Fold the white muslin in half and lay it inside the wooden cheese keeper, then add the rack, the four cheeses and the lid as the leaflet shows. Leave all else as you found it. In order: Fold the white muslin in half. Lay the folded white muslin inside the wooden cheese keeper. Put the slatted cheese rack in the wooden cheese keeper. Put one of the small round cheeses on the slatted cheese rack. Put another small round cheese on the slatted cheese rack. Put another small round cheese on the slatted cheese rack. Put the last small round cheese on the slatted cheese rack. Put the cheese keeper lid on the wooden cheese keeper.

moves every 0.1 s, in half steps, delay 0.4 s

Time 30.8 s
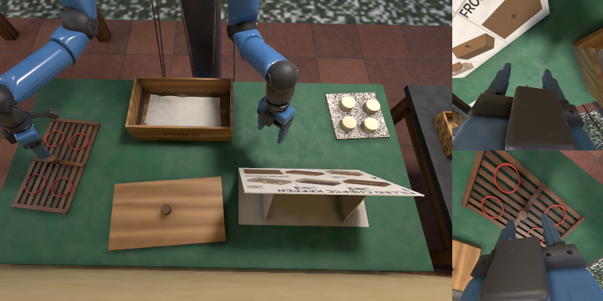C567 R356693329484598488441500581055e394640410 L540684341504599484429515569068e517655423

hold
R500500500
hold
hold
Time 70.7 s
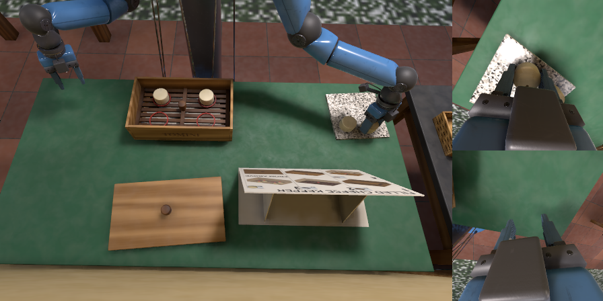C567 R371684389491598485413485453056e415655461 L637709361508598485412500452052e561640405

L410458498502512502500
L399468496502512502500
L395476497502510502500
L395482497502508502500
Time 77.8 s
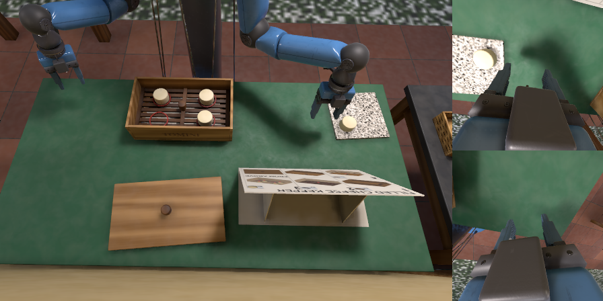C567 R371684389491598485413485453056e415655461 L594691362500599483400500503068e533653416

L539526500
L518518500
hold
hold
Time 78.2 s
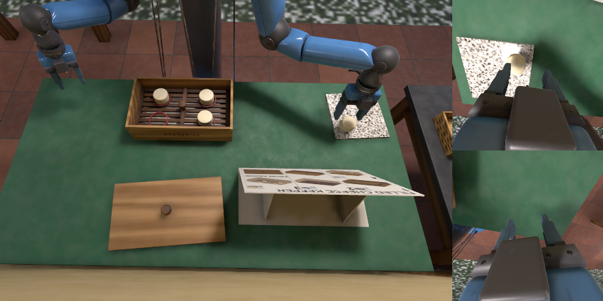C567 R371684389491598485413485453056e415655461 L613695363499598482400499503068e545649411

hold
hold
L500524498
L500546498502498498500
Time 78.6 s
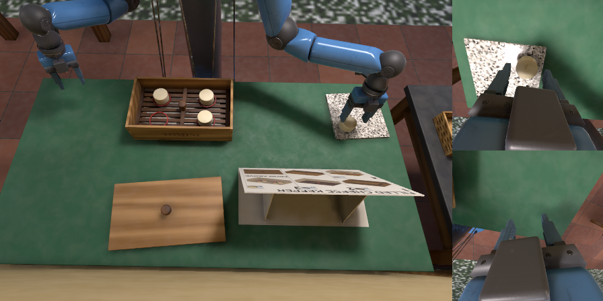C567 R371684389491598485413485453056e415655461 L617698363499598482400500503068e547648411

L500548500
L500540500500500500500
L500524502
hold
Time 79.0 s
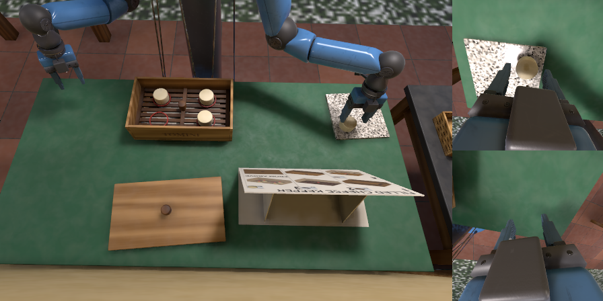C567 R371684389491598485413485453056e415655461 L617702363499598483400500502068e546648411

hold
L500498500500500500480
hold
hold
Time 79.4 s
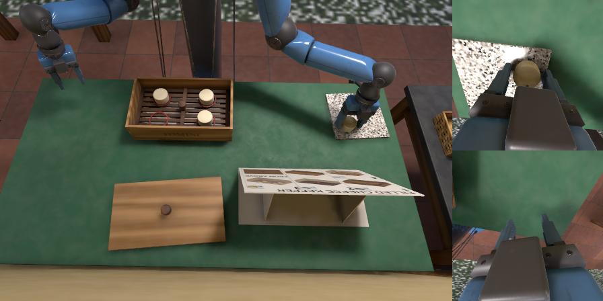C567 R371684389491598485413485453056e415655461 L617709363500599483400500502068e547648411

hold
hold
hold
hold
hold
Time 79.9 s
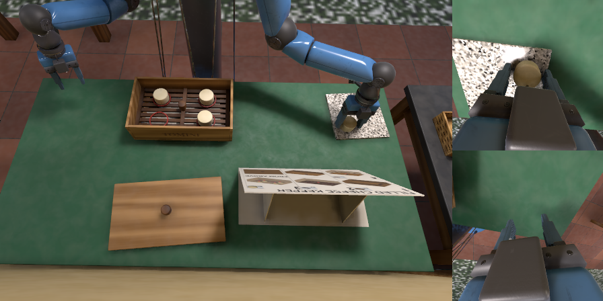C567 R371684389491598485413485453056e415655461 L617709363500599483400500502058e547648411

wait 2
L496480499
L485462499
L457458499
L428464497502500500500
L409470494
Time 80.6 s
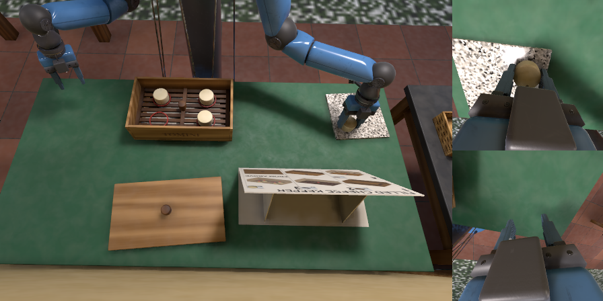C567 R371684389491598485413485453056e415655461 L617707362500599483400500502052e546648411

L401474494
L397478495502500502500
L395482495
L397482495
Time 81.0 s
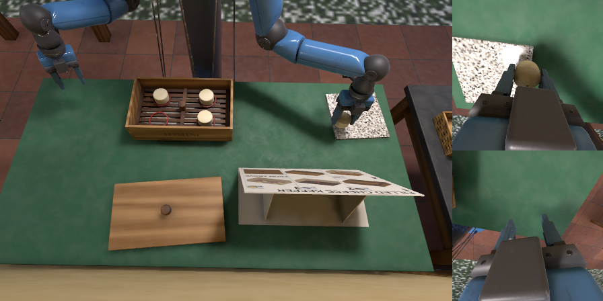C567 R371684389491598485413485453056e415655461 L603699362501599484400501502052e536652415

L397480495502500502500
L396478493
L396478493502502502500
L397478495
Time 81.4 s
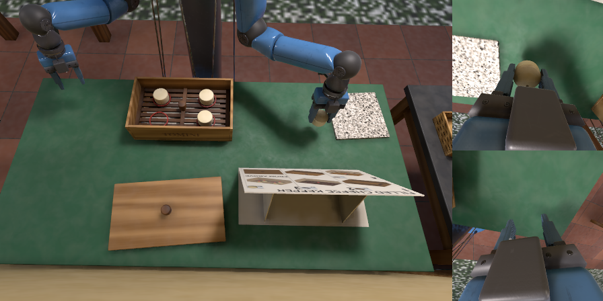C567 R371684389491598485413485453056e415655461 L580695361501599485400501502052e522655422

L397478495501500504500
L397480495
L395480495501500504500
L395482497
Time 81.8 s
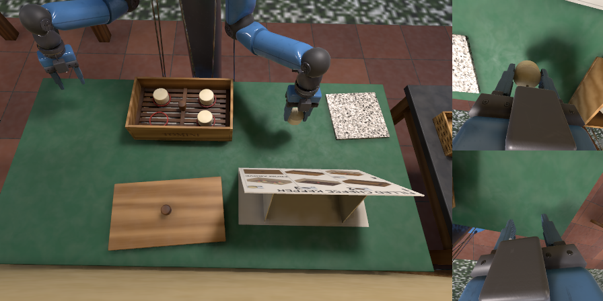C567 R371684389491598485413485453056e415655461 L557690360501599487400501502052e514655431

L396486499
L394490500497500505500
L392492500
L392494502497500505500
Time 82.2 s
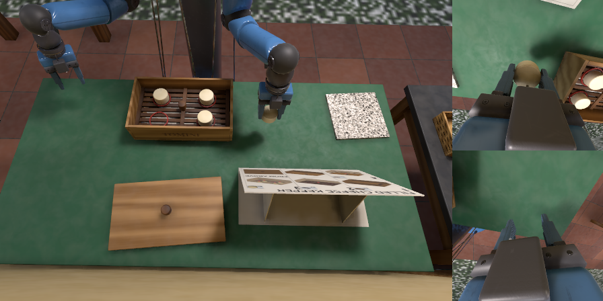C567 R371684389491598485413485453056e415655461 L535685359500599488400500502052e513654438

L393496504497500505500
L393496504497502505500
L393496504496502503500
L393498506496500503500
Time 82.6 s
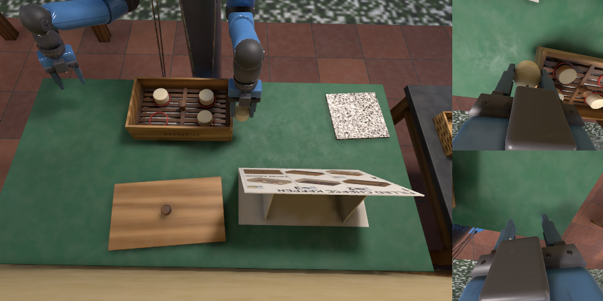C567 R371684389491598485413485453056e415655461 L511683359498599486400499502052e517654443

L393496506
L393496506498500500500
L393496506
L393496506500500500500
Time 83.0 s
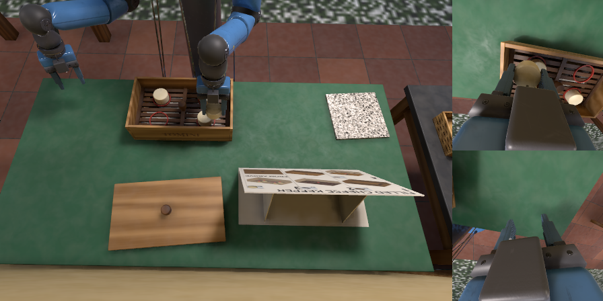C567 R371684389491598485413485453056e415655461 L488683361497598483400498502052e521654438

L395498507502500500500
L399506507502502498500
L409512505
L427514503502500500500
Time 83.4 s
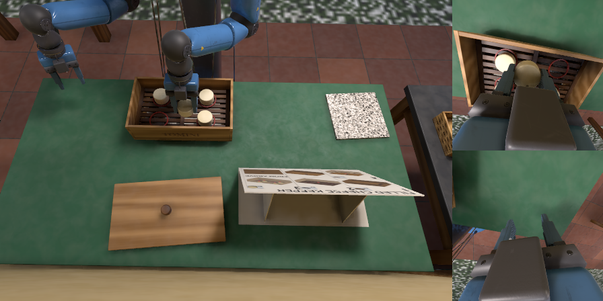C567 R371684389491598485413485453056e415655461 L465682362498598482400499502052e516655428

L449516502
L474512501
hold
hold
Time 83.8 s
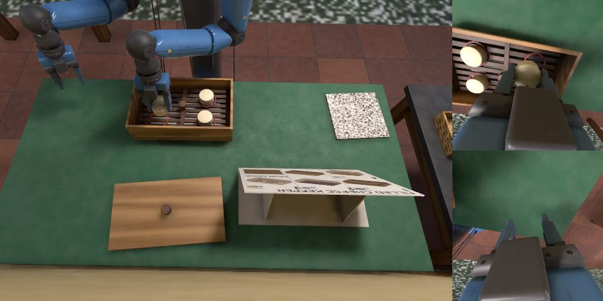C567 R371684389491598485413485453056e415655461 L446684364500598483400501502052e506654419

hold
hold
hold
L504526497
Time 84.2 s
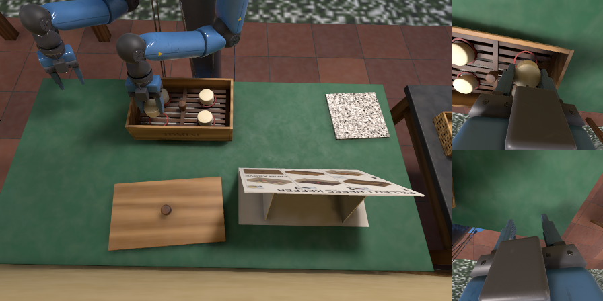C567 R371684389491598485413485453056e415655461 L443686364500599483400500502052e504654419

L505550497
L505556497
L502550500
L500540502
L500528500500500500516
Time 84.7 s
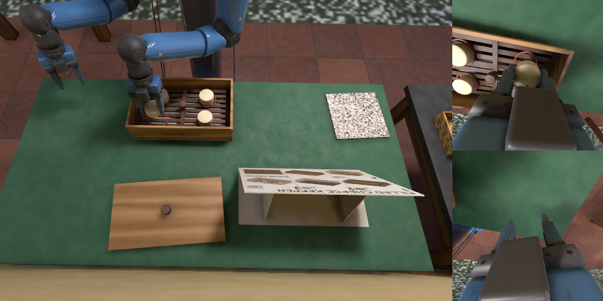C567 R371684389491598485413485453056e415655461 L443690364500599483400500502052e506654419

L500514500
hold
hold
hold
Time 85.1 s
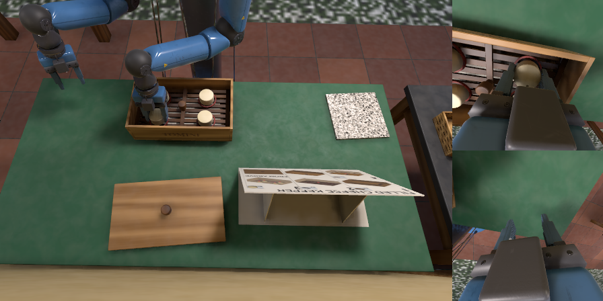C567 R371684389491598485413485453056e415655461 L444700363500599483400500502052e507654421

hold
hold
hold
L500472500498500500500
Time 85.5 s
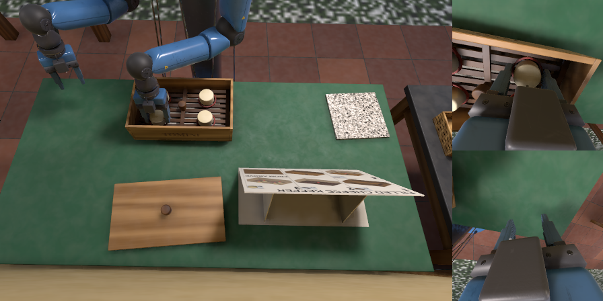C567 R371684389491598485413485453056e415655461 L444701363500599483400500502068e507654421

L501444494
L504436473496498501500
L509440445494498499500
L513454418492498500500
L516470399492496500495
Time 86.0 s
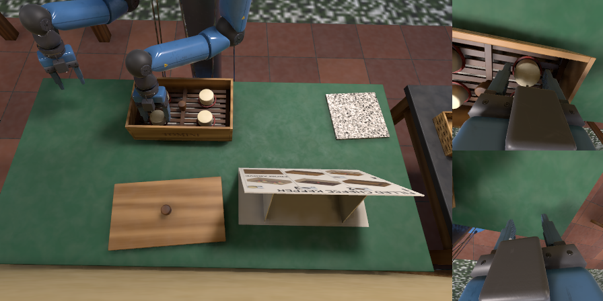C567 R371684389491598485413485453056e415655461 L444695363500598482400500502068e507654420

L516486390492496500500
L516496390490496500492
L516502390490496500500
L516506390489498498494
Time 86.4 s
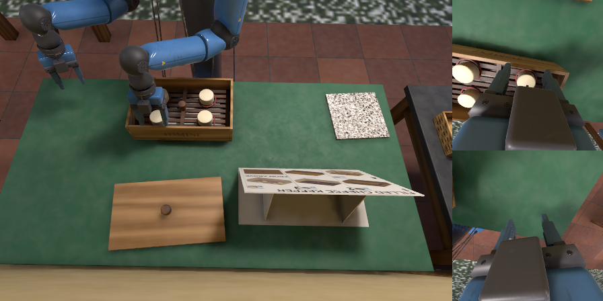C567 R371684389491598485413485453056e415655461 L446685346500597477400500500068e501653413

L516510390489498498500
L516512388490496500500
L516514388490496500500
L516516390492498500500
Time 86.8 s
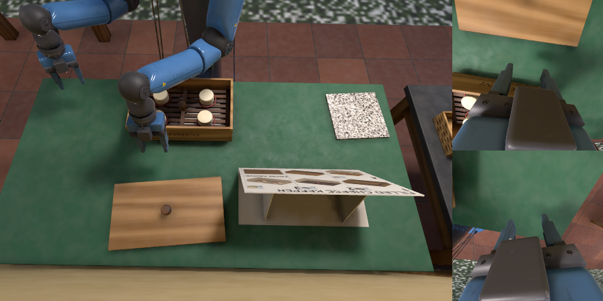C567 R371684389491598485413485453056e415655461 L450685322501596471400500498057e496649401

L516520399492498500500
L514526409490498500500
L509532435492498500500
L504534462494498501500
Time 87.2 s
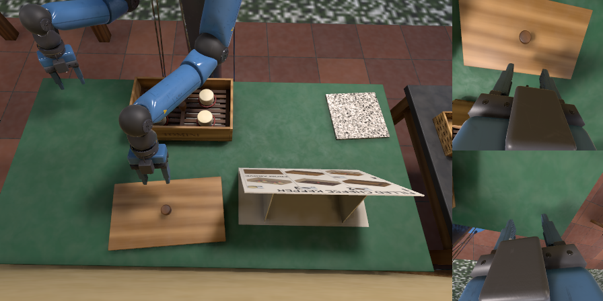C567 R371684389491598485413485453056e415655461 L453688297502594465400501495057e492642387

L501522484494498501500
hold
hold
hold
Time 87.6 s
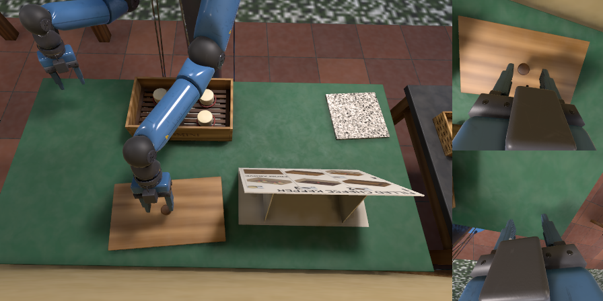C567 R371684389491598485413485453056e415655461 L456695282503592460400500494057e490635377

hold
hold
L507518503502500500496
L515538503502500500494
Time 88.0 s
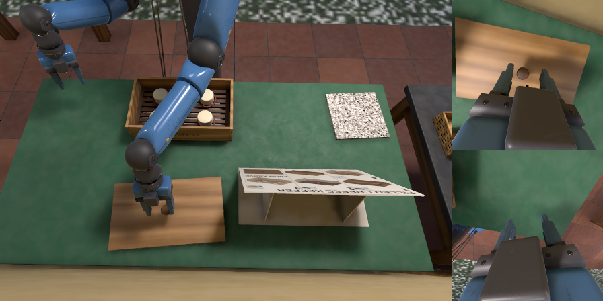C567 R371684389491598485413485453056e415655461 L455696282503591459400500493057e490635377

L513544501
L504544501
L500538500
L500532500
L500516500
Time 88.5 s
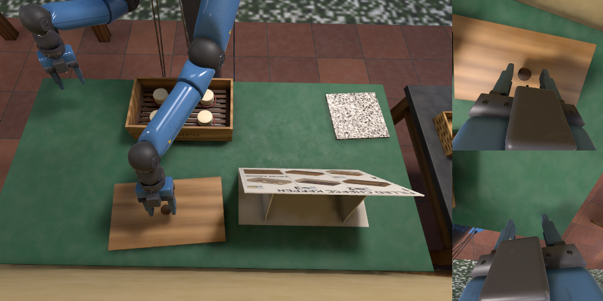C567 R371684389491598485413485453056e415655461 L457701282503592460400501493051e491635376

L500504502
L500504502500500500460
L500504502500500500460
L500504502500500500460
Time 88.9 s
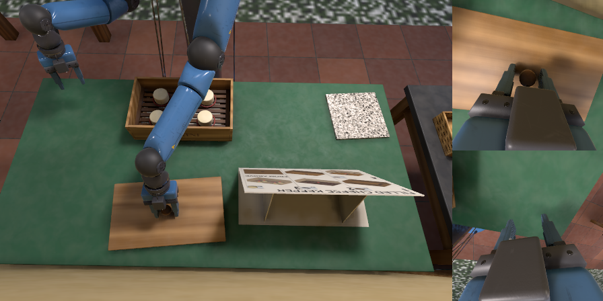C567 R371684389491598485413485453056e415655461 L458709282503592460400500493051e490634375

hold
L500504500500500500463
hold
hold
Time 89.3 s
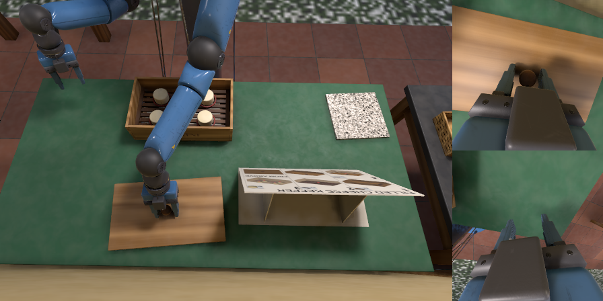C567 R371684389491598485413485453056e415655461 L458709282503591459400500493037e490634375

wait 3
L501480504
L500454512502502500500
L497432533
L495426562
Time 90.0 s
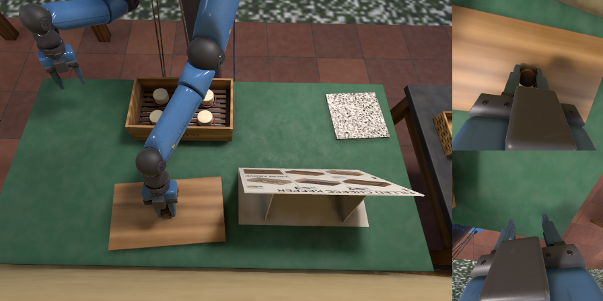C567 R371684389491598485413485453056e415655461 L457709282503591459400500493031e490634375

L494430581498502500500
L494434587
L494442589498502500500
L492446589
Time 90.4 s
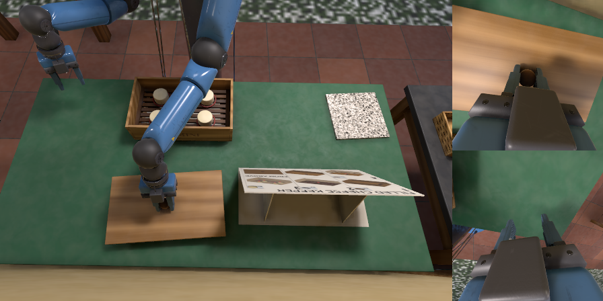C567 R371684389491599485413485453056e415655461 L457698290503592460400501494031e493641384

L492452591500504500500
L493458595
L494470599500504502500
L493478604
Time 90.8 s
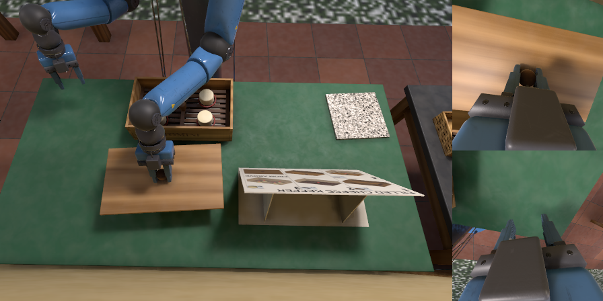C567 R371684389491598485413485453056e415655461 L456686310502591459400500496031e498649399

L493486604500504500500
L493492604
L493496604500502500500
L493496604500504500500
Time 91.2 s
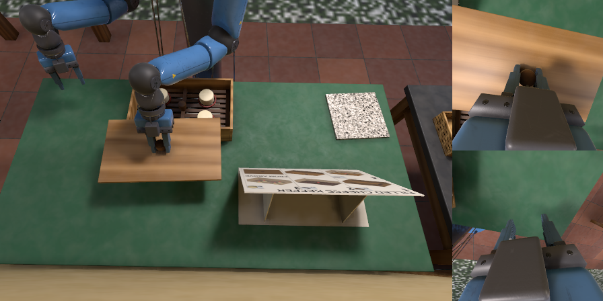C567 R371684389491598485413485453056e415655461 L455680331500592460400500498031e504653412

L494494597
L494494589
L495494573500502502500
L496496552
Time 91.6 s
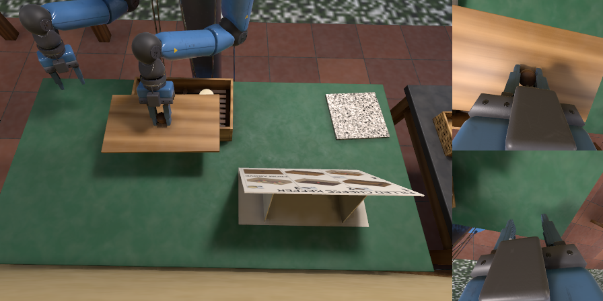C567 R371684389491598485413485453056e415655461 L453679354500591459400500501031e512655424

L497496527
hold
hold
hold
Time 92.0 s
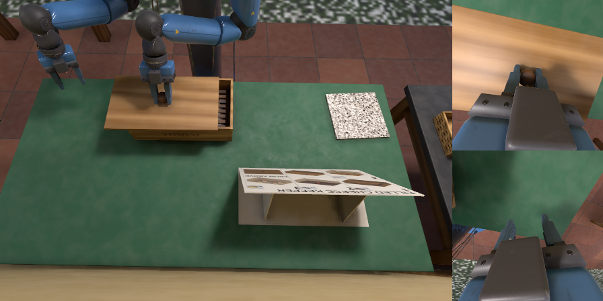C567 R371684389491598485413485453056e415655461 L453679369499591459400500502031e519655429

hold
hold
L500496502
hold
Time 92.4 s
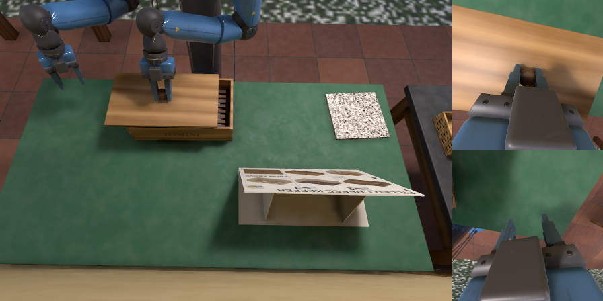C567 R371684389491598485413485453056e415655461 L453679370499591460400499502031e519655429

L501496504
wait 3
L522498506
L545500511
L553502511500502498500
L549502510
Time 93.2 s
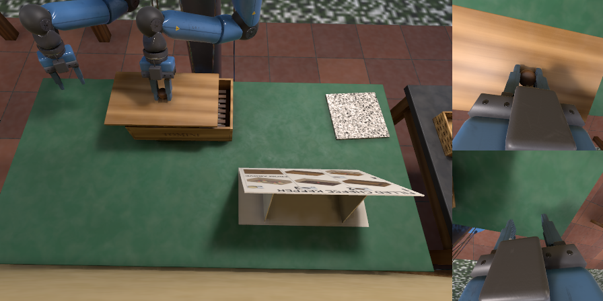C567 R371684389491598485413485453056e415655461 L453679371499591460400499502031e519655429

L534510507
L517518505
L507520503
L502516502
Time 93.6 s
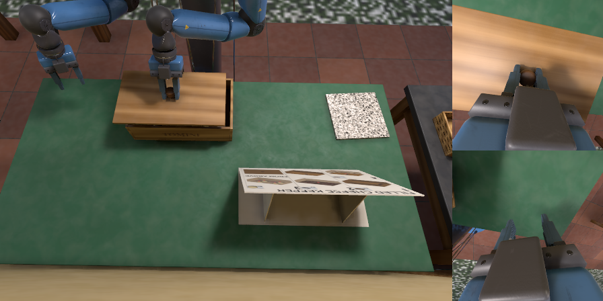C567 R371684389491598485413485453056e415655461 L461679373499591460400500503031e528654434

L500514500
L500514502
L500508502
hold
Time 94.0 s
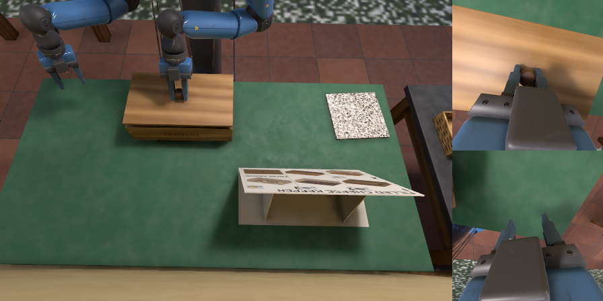C567 R371684389491598485413485453056e415655461 L465684373499591459400500503031e532653437

hold
L500500500500500500520
hold
hold
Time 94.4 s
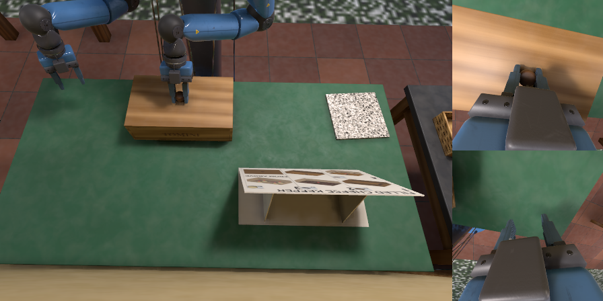C567 R371684389491598485413485453056e415655461 L465686373499591459400500503031e532653437

hold
hold
hold
L500486500
L500460500
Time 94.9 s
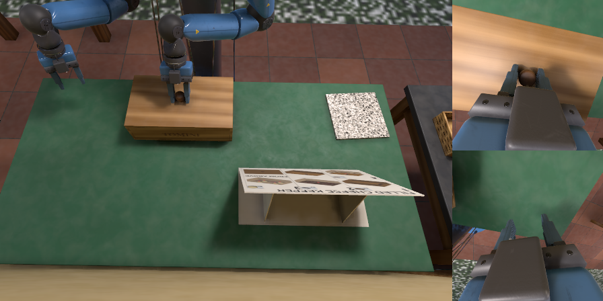C567 R371684389491598485413485453056e415655461 L465686373499591459400500503051e532653437

L500432498498500500520
L499414494494500499500
L495408485487500499533
L492408471480500500500
